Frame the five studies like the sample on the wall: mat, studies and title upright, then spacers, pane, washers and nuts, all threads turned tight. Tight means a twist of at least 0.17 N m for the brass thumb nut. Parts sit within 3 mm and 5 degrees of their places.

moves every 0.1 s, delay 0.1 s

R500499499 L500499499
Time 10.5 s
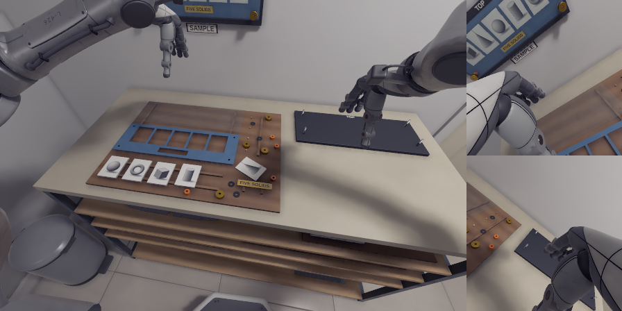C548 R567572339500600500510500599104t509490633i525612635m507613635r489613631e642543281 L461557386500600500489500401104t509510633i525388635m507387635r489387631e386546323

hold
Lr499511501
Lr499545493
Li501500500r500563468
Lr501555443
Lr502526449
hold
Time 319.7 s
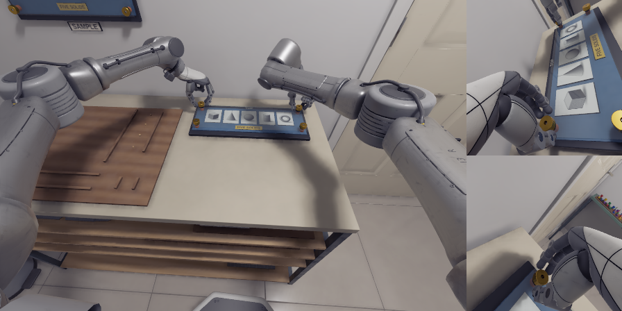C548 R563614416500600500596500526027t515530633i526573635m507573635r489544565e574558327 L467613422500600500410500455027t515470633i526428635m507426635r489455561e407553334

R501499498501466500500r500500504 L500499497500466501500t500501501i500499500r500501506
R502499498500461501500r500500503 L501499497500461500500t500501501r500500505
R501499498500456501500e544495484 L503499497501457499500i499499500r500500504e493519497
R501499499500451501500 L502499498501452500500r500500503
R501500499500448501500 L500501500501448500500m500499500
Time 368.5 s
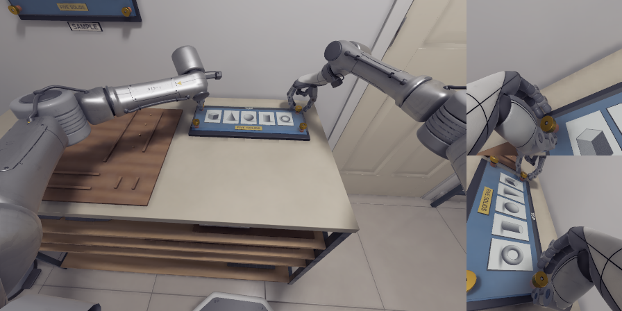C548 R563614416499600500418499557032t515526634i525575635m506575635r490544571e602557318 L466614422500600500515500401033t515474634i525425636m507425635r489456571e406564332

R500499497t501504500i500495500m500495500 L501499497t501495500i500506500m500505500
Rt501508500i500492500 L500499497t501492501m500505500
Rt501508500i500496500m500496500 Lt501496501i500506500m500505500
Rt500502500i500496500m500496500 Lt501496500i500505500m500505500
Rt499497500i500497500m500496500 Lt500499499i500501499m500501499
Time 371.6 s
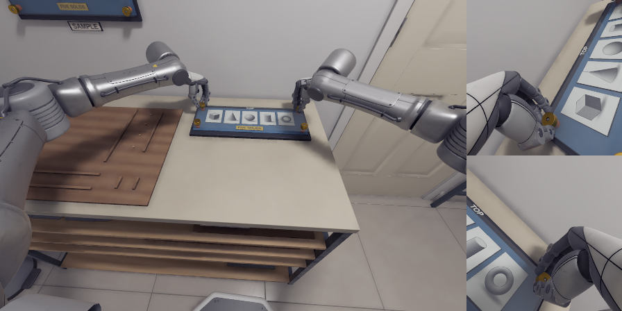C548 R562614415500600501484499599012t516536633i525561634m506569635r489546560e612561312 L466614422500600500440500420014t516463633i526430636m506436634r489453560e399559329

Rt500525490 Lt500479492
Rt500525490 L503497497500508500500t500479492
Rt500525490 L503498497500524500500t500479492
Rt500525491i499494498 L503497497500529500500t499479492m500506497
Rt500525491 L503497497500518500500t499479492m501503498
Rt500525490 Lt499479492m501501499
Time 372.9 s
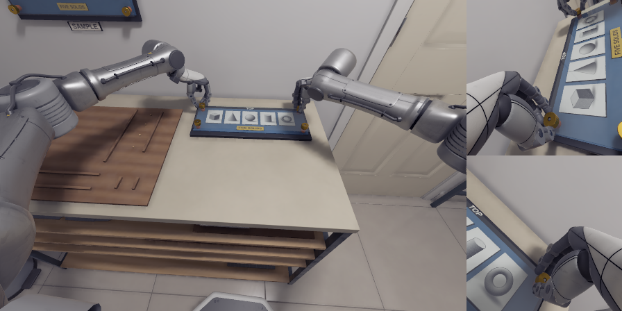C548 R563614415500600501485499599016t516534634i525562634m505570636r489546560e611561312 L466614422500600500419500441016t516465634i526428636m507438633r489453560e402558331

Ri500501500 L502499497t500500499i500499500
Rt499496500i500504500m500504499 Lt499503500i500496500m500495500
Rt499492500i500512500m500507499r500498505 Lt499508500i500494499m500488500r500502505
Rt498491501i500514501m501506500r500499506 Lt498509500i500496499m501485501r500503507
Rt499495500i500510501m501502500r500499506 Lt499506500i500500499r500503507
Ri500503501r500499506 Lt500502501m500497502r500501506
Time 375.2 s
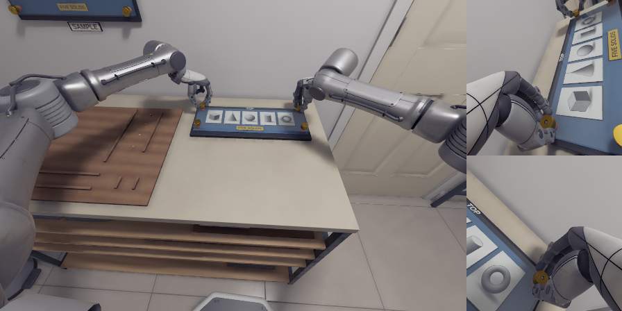C548 R564614415500600501485499599019t516533634i526568635m507569636r489544571e612561311 L467614421500600500419500442018t516466634i525431635m506432635r489456569e402558331

R500499498500526500500t503527489i498485495m499485493r500500497 Lt500490498i500503499m500506498r500500497
R500499498500533500500t503527489r500500497 Lt500491498r500500497
R500499499500532500500t502526490m500484493r500500497e479504512 Lt500491498r500500497
R500499499500520499500t502525490r500501497 Lt500491498r500499497
R501499498500508499500t502526490r500501497 Lt500492498m500505498r500499497
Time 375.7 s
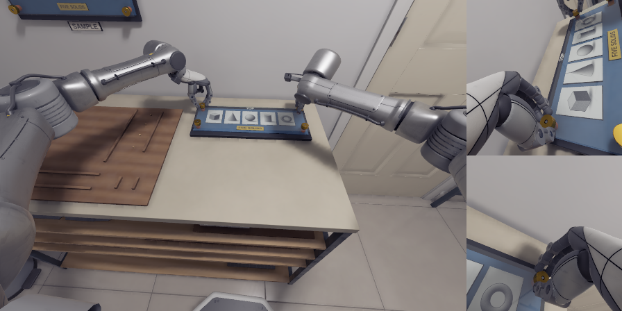C548 R564614415500600501531499595015t516536633i527565635m507569635r489544566e606563314 L467614421500600500419500442018t516466634i526432635m507432635r489456565e402558331

Rt502526490r500501497 Lt500492498r500499497
R501499498t502526490r500501497 Lt500492498
R501499498500503500500t502526490 Lt500493498i499502500r500499498
R501499498500517500500t502526490r500501498 Lt500493498
R501499498500529500500t502526490r500501499 Lt500493498m500504498r500498499
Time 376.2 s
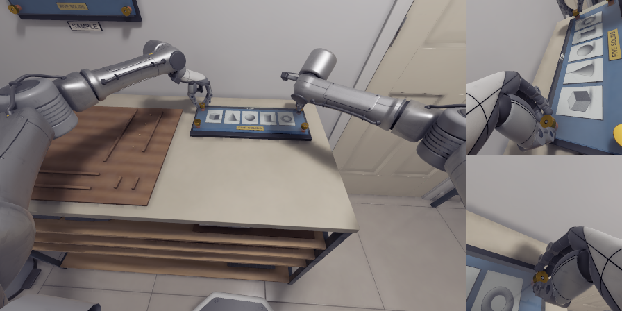C548 R564614415500600501538499592015t516535633i527565635m507569636r489545561e604563315 L467614421500600500419500442018t516466634i525432635m507432635r489455561e402558331

R500499498500523500500t502525490r500501499 Lt500493498i500502499
Rt502525490i497489496m499482492 Lt499494498
Rt502524491i497490496 Lt499493498i500503499
Rt502523491m498481492 Lt499492498m500505498
R502499498499503500500t502523491i497491496 Lt500491497i499504499m500506498
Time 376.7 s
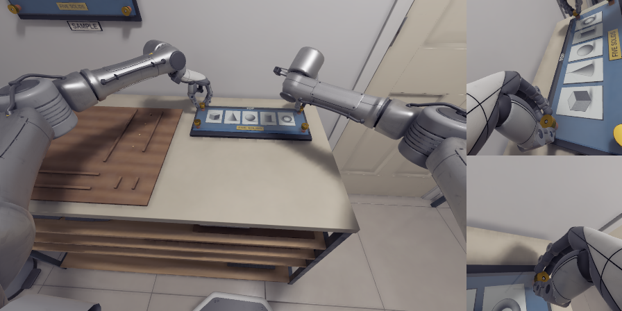C548 R563614415500600501560499580014t516536633i526563635m508570636r489547560e598565318 L467614420500600500419500442018t516466634i525431635m507432635r489453560e402558331

R502499498499517500500t502523491 Lt500491497
R503499498500529500500t502523491i498491497e467498514 Lt499491498
R502499498500523500500t502524491 Lt499491498
R502499497t502525490m499481491 Lt499491498
Rt502525490m499480491 Lt499490497i499505499m499507497
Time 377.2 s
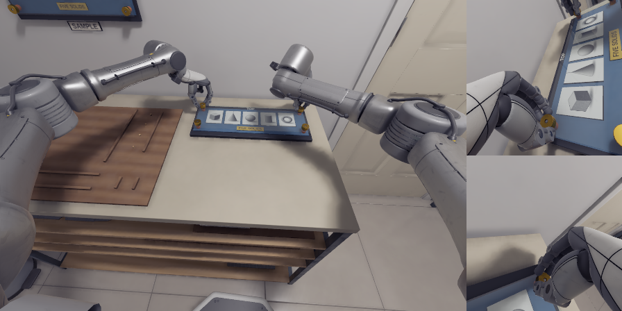C548 R563614416500600501581500559012t516536633i525560634m507570636r489547560e590564322 L468614420500600500419500442018t516465634i525431635m507432635r489453560e402558331

R502499497500501500500t502525490 Lt500489497
R502499497t502524491i499496499 Lt500488496i499506498m499508497
Rt502524491 Lt500488496
Rt501518494i499497499m499485494 Lt500491498i500504499m500506498
Rt500506498i500499499m500495498 Lt500497499i500501500m500502499
Rt500499500i500500499m499500500 Lt500501500i500499500m500499500
Rm500501500
Ri500501500 Lt500501500i499499500m500499500
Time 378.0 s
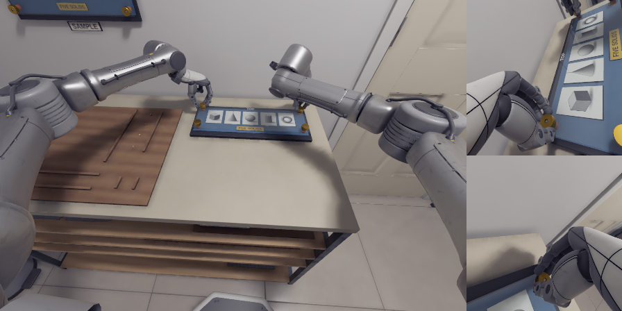C548 R563614416500600501581499558014t516535633i526560634m508571636r489547560e589564322 L467614420500600500419500442019t516466634i526430635m507431635r489453560e402558331

Rt500500499m500500499 Lt500501500
Rt500498499i500503500m500502499 Lt499503500i500497500m500497500
Rt499494500i500510501m500505499r500499503 Li500496500
Rt499493501i500513501m500504500r500499506
Rt499494501i499512501m499501500 Lt500502500i500499500m500498500r500501503
Ri499505501m499500500r500499506 Lt500503500r500503506
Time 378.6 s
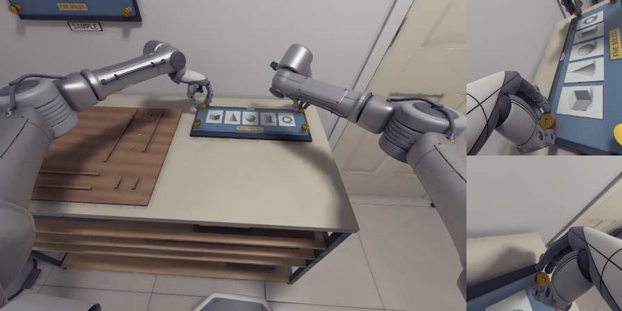C548 R564614415500600501582499558027t515529633i526570635m507576635r489546563e589564322 L467614421500600500419500441027t515469634i525426635m507428635r489453560e402558331

Rt500498501i500502501r500499505 Lt499505500i500499500m500497500r500503507
R500497499t500499500m500501500r500498504 L500496498r500502507
R500491499r500499503 L500489498m500498500r500501505
R500484498500499500500 L500482496500499500500
R500479495500494500500 L499479480500493500500r500500502
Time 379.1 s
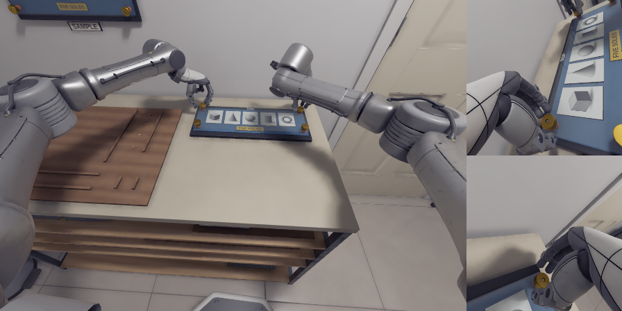C548 R563613415500600500581500558034t514526634i526576636m507576635r489544571e589564322 L467612420500600500419500442034t515474634i525424635m507424635r489457569e402558331

R500479491500488500500 L497481462500487500500e464487481
R500486488500484500500 L496488449500484500500e460490477
R500494487500482500500 L496496448500483500500e466497478
R500500488500482500500 L498504460500487500500e477503483
R500500489500482501500 L499505475499492500500
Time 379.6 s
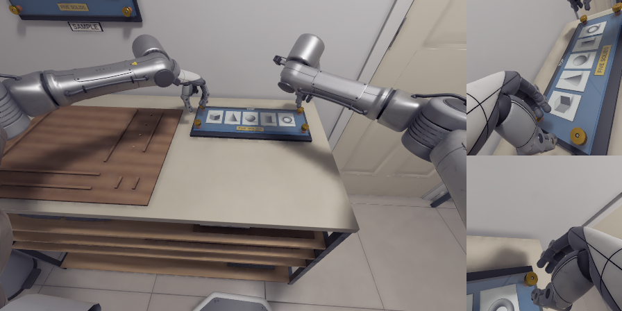C548 R563605412501600501567499575034t514526634i526576636m507576635r489544571e599560319 L466605402500600501434500425034t514475634i525424635m507424635r489457571e385552322

R500499489499482501500 L500503488499496499500
R500500488499482500500
R500499488500482500500 L500500499
R500500488500482501500
R500499488500482501500
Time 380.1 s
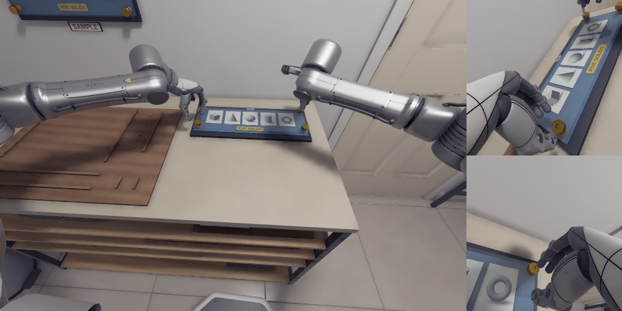C548 R563605406501600500538499592034t514526634i526576636m507576635r489544571e610561313 L465607395501600500440501420034t514475634i525424635m507424635r489457571e381554318

R500499488500482501500
R500499488500482500500e515497489
R500499488500481500500e514495490
R499498488500481501500
R499499488500482501500
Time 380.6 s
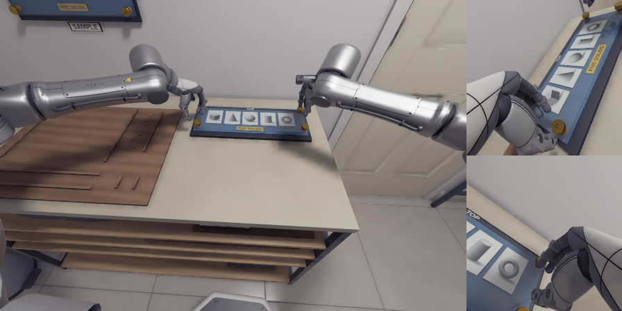C548 R562605400501600501505499600034t514526634i526576636m507576635r489544571e620559306 L465607396501600500440501420034t514475634i525424635m507424635r489457571e381554318

R500499488500482500500
R500499488499482500500
R499499488499482501500
R499499488500482501500
R499500488500483500500
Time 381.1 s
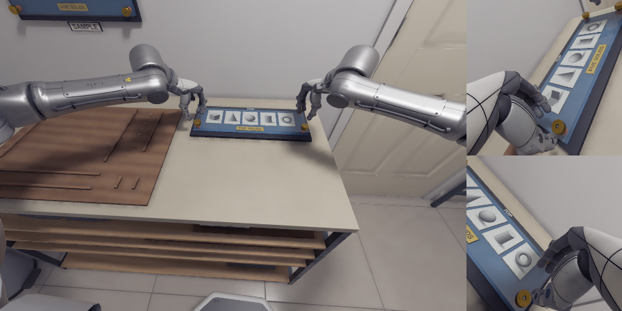C548 R562605394500600500471500596034t514526634i526576636m507576635r489544571e626557301 L465607396501600500440501420034t514475634i525424635m507424635r489457571e381553319

R500501489500484500500
R500502492500488501500
R500503495500492501500
R500502497
R500501498
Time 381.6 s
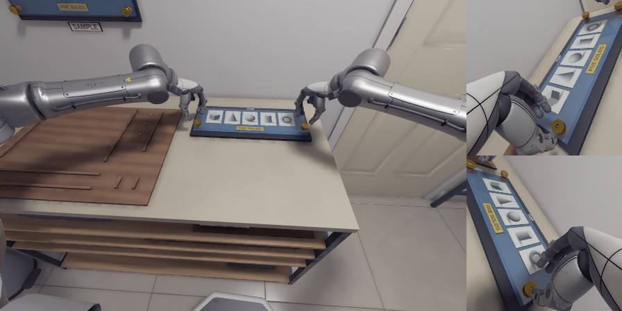C548 R561606390499600501448499585034t514526634i526576636m507576635r489544571e629556297 L465607396501600500440501420034t514475634i525424635m507424635r489457571e381553319

hold
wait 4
R500499500
hold
hold
hold
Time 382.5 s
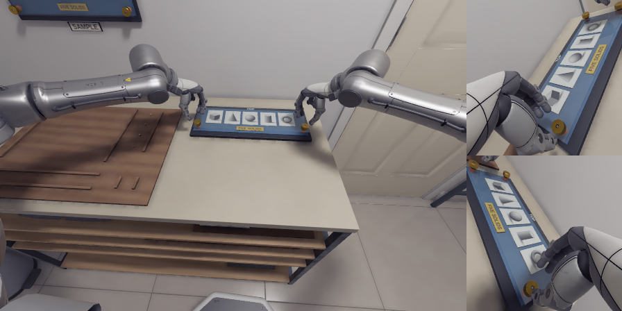C548 R561607390499600501448499585034t514526634i526576636m507576635r489544571e629557297 L465607396501600500440501420034t514475634i525424635m507424635r489457571e381553319

R502503496499500499500 L502503497500500501500
R503507494 L503507496
R503511495 L503511496
R502513497e499503501 L502512497
R500512498e498503502 L500511498
R500508499e498506501 L499509499
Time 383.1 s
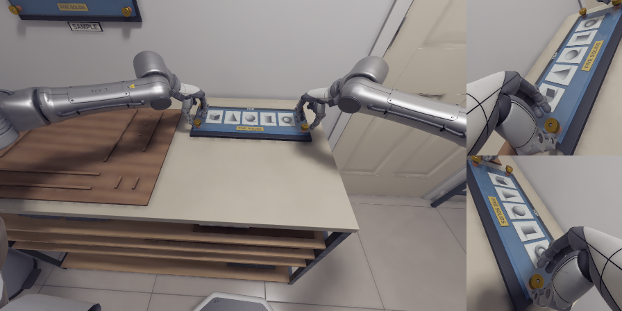C548 R563611388500600500448500585034t514526634i526576636m507576635r489544571e630558297 L466611394500600500440500420034t514475634i525424635m507424635r489457571e381556319

hold
R500501499
L500499499
hold
hold
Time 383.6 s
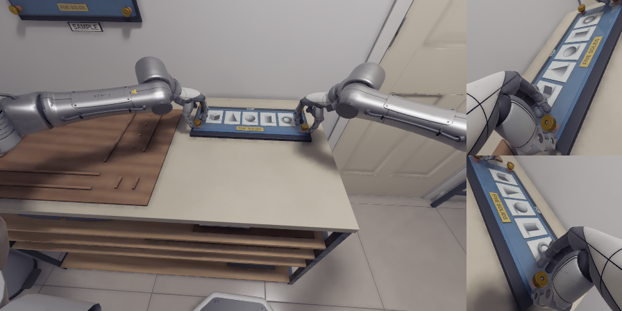C548 R563614388500600500448500585034t514526634i526576636m507576635r489544571e630559296 L466614395500600500440500420034t514475634i525424635m507424635r489457571e381558319

hold
Rt500503501i500495500m500496500 L501499498t500497500i500503500m500504500
R501498498t501506501i500493500m500493500 Lt501494500i500506500m500505500
Rt501509500 Lt501491500i500509500m500505500
Rt501506500i500494500m500495500 Lt501497500i500505500m500505500
Rt500502500i500498500m500499500 Lt500497500i500505500m500505500
Rt500505499i499496499m500497499r500500499 Lt500499500i500501500m500501500
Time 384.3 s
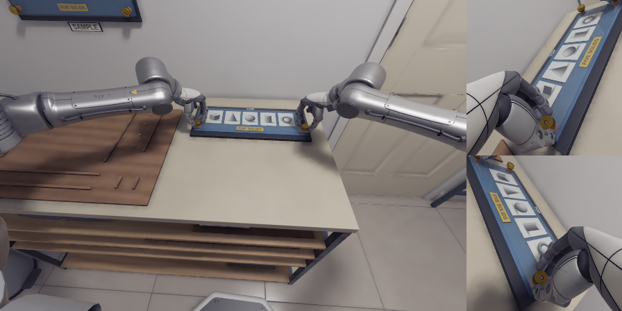C548 R563614388500600500448500585020t516533635i526569636m507570636r489544571e630559296 L466614394500600500440500420021t516468634i525432635m507430635r489457571e381558319

Rt501511497i499494498m500495498r500500497 Lt500495499i500503499m500502499r500500498
Rt501514495i499493497m500494497 Lt501490497i499504498m500504497r500500497
R500499499500502500500t501516494i499492497m500493497r500500497 L500499499500502500500t501488496i499506498m500505497r500500497
R499499499500514500500t502524491i498488496m499489496r500500497 L500498499500514500500t501483494i499508497m500508496r500500497
R499499499500527500500t503527490i497486496m499488495r500500497 L499498499500527500500t501483494i499509497r500500497
R499499499500533500500t503528489i497486495m499487494r500500497 L499498499500533500500t501482494i499510497m499509497r500500497
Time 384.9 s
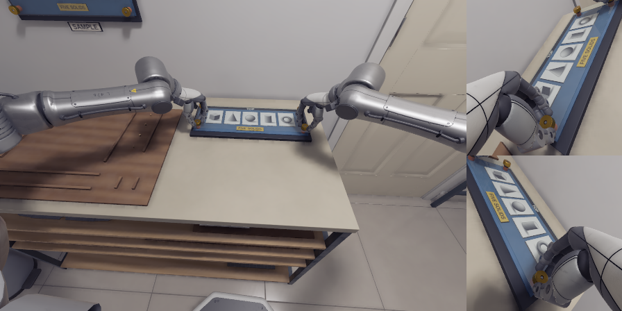C548 R563614388500600499455501589017t516535634i526567635m507568635r489544567e630560296 L466614394500600500433500425018t516466633i525433635m507432634r489457568e381557319

R500499499500532500500t503527489r500501497 L500498500500531500500t501480494i498511497m499510497r500500497
R501499500501520499500t502527489m500486494r500501497 L501498499500520500500t501480493i498512496r500499497
R501498499501508499500t502527489r500501497 Lt501479492i498514495m500509496r500499497
R501498499t502528489i498488496r500501497 L501498498500502500500t502476491i498516495m501510496r500499497
Rt502527489 Lt502475490m501510495r500499498
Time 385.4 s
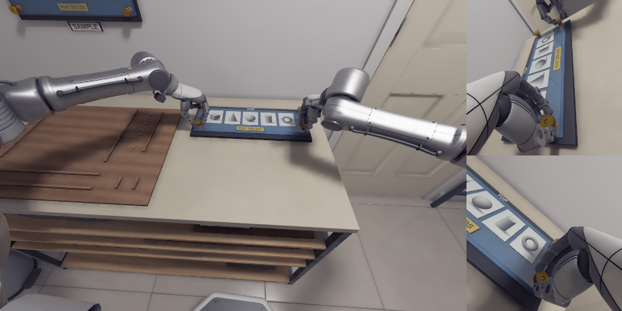C548 R563614388500600500495500600015t516535634i526565635m507568635r489545563e627565298 L466614394500600500409500458016t516465633i525432635m505434635r489456563e384554321

Rt502528489r500501499 Lt502475490
R501499499500503500500t502528489r500501499 L501498498500503500500t501475490i497516494r500498499
R501499499500516500500t502527489 L501499498500517501500t501476490
R501499499500529500500t502527489 L502498498500530500500t501476491
R501499499500523500500t502527489e486503513 L502498498500524499500t501476491
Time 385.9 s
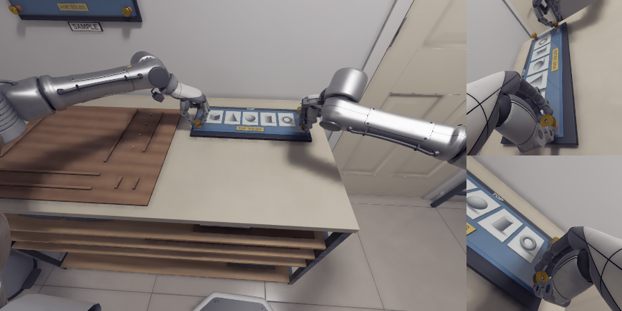C548 R563614388500600500504500600015t516535634i527565635m507568635r489546560e626566299 L466614395499600500406499467016t516465633i525432635m506433635r489454561e385554322

Rt502527489 Lt501475490
Rt502527489i497490496 Lt501475490
Rt502526489 L502498497500501501500t501475491m500510496
R502499499500503500500t502526490 L502498497500504501500t501475491
R502499499500517500500t502526490 L501498498500518501500t501475490
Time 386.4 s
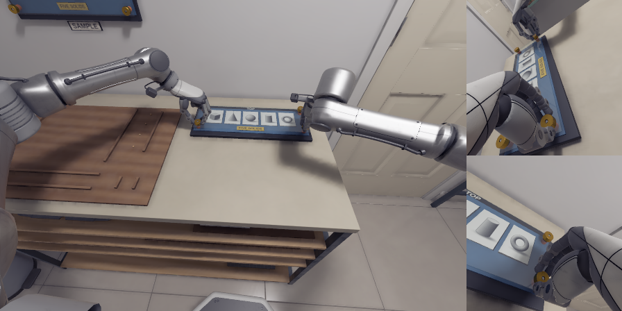C548 R562614388500600500524500597015t516536634i527564635m507569635r489546560e623566302 L466614394500600500401500487016t516465633i525432635m506434634r489453560e389555324

R502499499500529500500t502527489 L501498498500529501500t501475490
R501499499500523500500t502526489m499484493 L500498499500523500500t500479492i498516494m500506497
Rt502527489i497492497 Lt500478491i498519493e512498507
Rt502527489i498493498m499483493 Lt500477491
Rt502526489 Lt500477491i497520493
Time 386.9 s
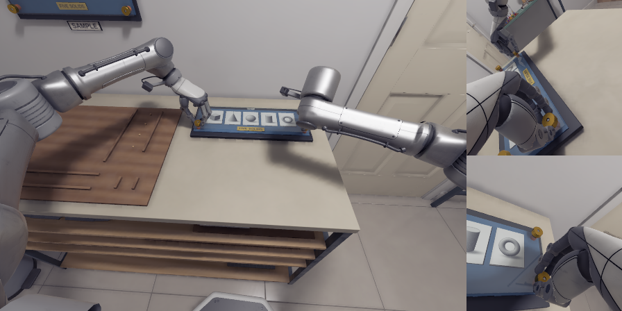C548 R562614388500600500552500585014t516536633i526562634m507570635r489546560e617569306 L466614394501600500401501517015t516464633i526430636m506436634r489453560e396557328

Rt502527489i498492497m499481492 L500498498500502501500t500477491
Rt502527489 L500498498500514501500t500477491
Rt502526490 L500498498501528501500t500475491i496522492m501508497
R503499498499500500500t502526490 L500498498501525500500t500476491i496523492
Rt502526490i498493498 L500498498500512501500t500477491i497524491m500506497
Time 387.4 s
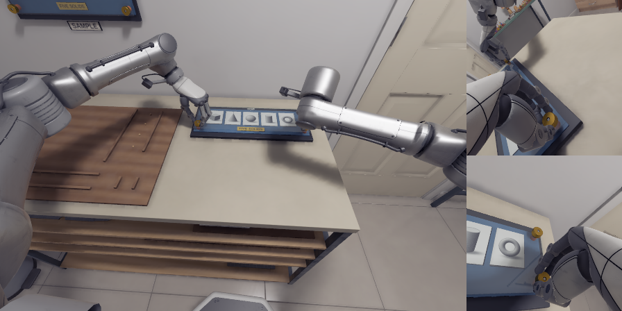C548 R562614388500600500552500585013t516536633i526561634m507570635r489546560e617569306 L466614394500600501407500536013t517462633i526429636m506438634r489453560e401557331

Rt502526490i498494498 Lt500477491m500503498
Rt501526490 Lt499478491
Rt501522492i499495498m499484494 Lt499481493i496519494m500502499
Rt500509497i500498499m500493497 Lt499492498i498509498m500501500
Rt500499500i501500500m501500500 Lt500501500i499500500m500501500
Ri500501500m500501500 Li501500500m500500499
Li500500499m500499499
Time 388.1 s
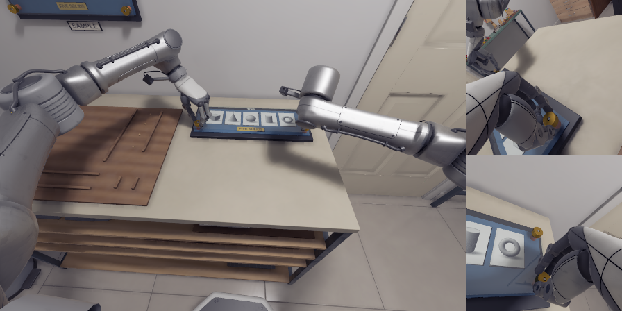C548 R562614388500600500552500585015t516535634i526562634m507571636r489546560e616569306 L467613394500600500411500546014t516463633i526428636m506438634r489453560e405557332

Rt500500499i499501500m499501500 Lt500501499i500500499
Rt500499500i499502500m500502500 Lt500502500i500499500m500498500
Rt499494500i500508500m500506500r500499502 Lt499506500i499496499m501492500r500501502
Rt499493500i500511500m500504499r500499506 Lt499506501m501488501r500502505
Rt499494500i499510500m500501499r500499506 L499499498t499506501i499499499m501488501r500501506
Rt500498501i500504501r500499506 Lt499504501m501494501r500501506
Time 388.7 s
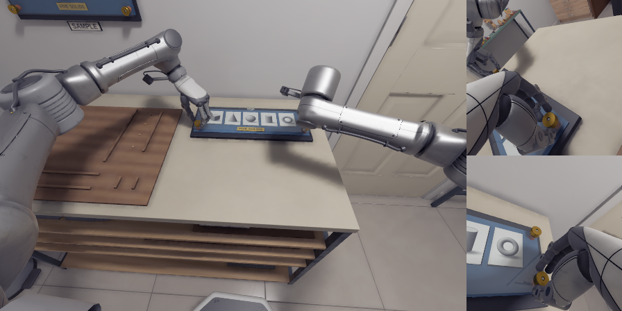C548 R563614388500600500552500585028t515529634i526570635m507577636r489545562e616569306 L466613394500600500411500546025t516469633i526424635m506430634r489454562e405557333

Rt500498500i500502500m500501500r500499505 Lt499505501i500500501m500497501r500501505
R499498499t500499500i500501500m500501500r500499505 L500498499r500502504
R500491499i500501500 L500491499m499500500r500501503
R500483498 L500483499500499500500i500501500m500501500
R504472489 L498476495500494500500
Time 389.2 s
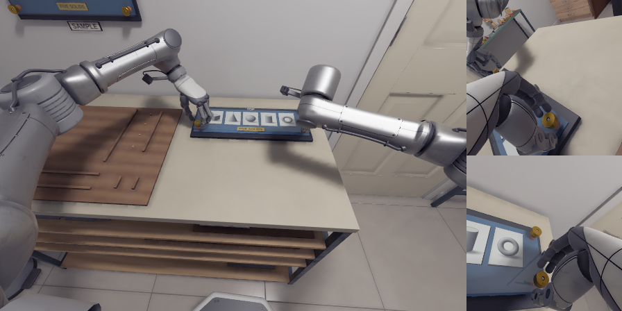C548 R562612388500600499552501585034t515526634i525576635m507577635r489544571e616568306 L466612394500600500411500546035t514475634i526423636m507423635r489457570e405556333

R508462478e514480493 L495473491500487500500
R512458468e521476487 L492476488500482500500
R513460461 L492483486500481500500
R515464459 L492488487500481500500e471489483
R515466460e522475480 L492488488500481499500
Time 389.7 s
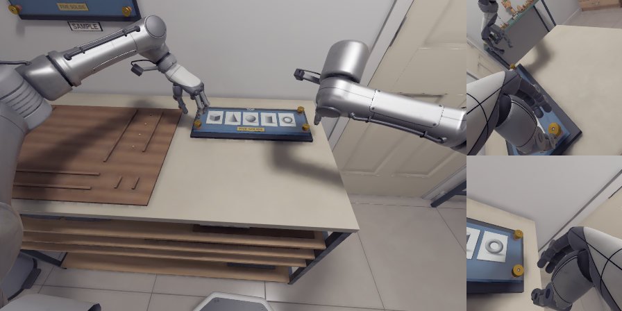C548 R567595376500600500552500585035t514526634i526576635m507577635r489544571e625559301 L463601390499600500403499524035t514475634i526424636m507424635r489456571e392551327

R512473468e519471481 L492487487500480499500
R508480478e512475488 L492488487500480500500
R504489488e505488495 L492488487500481500500
L493489487500481499500
L493488488500481499500
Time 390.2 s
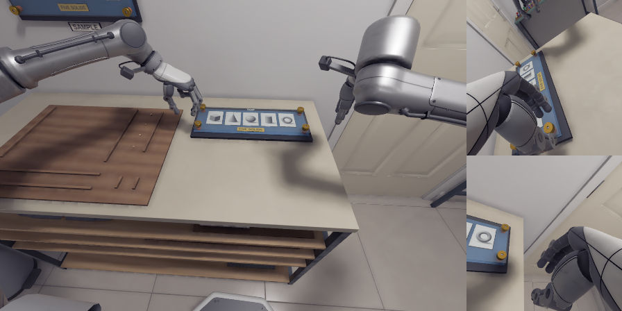C548 R572583362500600500552500585035t514526634i526576635m507577635r489544571e634548293 L459595384499600500401499488035t514475634i526424636m507424635r489456571e378543317

L492488488500481500500
L492487487500480500500
L493488486500480500500
L493488487500481500500
L493488487500481500500
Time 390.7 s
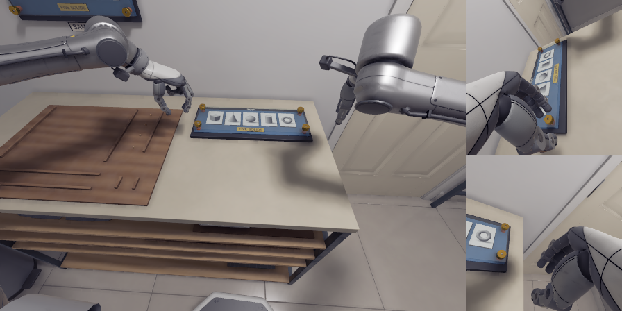C548 R572583362500600499552501585035t514526634i526576635m507577635r489544571e634548293 L455589378499600500412500453035t514475634i526424636m507424635r489456571e369537307

L493488487500481500500
L493488488500481500500
L494490490500485500500
L496494493500490500500
L498497496500495500500
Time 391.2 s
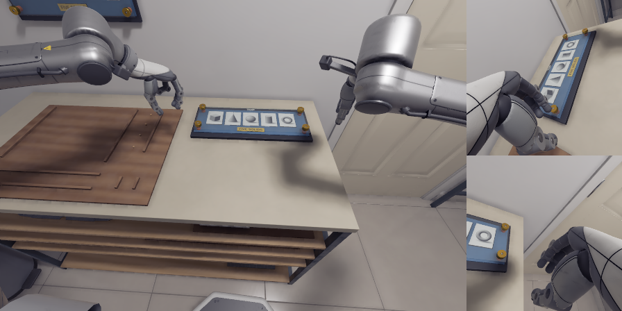C548 R572583362500600499552501585035t514526634i526576635m507577635r489544571e634548293 L452584372500600500432500427035t514475634i526424636m507424635r489456571e364533299

hold
hold
hold
hold
hold
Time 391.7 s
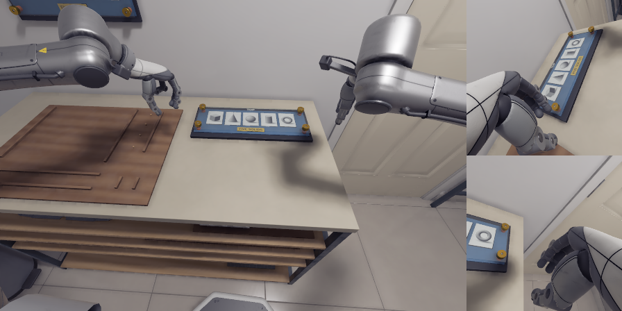C548 R572583362500600499552501585035t514526634i526576635m507577635r489544571e634548293 L451583371500600500435500424035t514475634i526424636m507424635r489456571e364533298

hold
hold
hold
hold
hold
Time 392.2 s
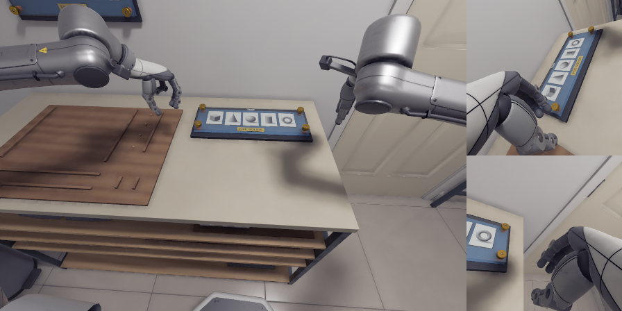C548 R572583362500600499552501585035t514526634i526576635m507577635r489544571e634548293 L451583371500600500435500424035t514475634i526424636m507424635r489456571e364533298

done
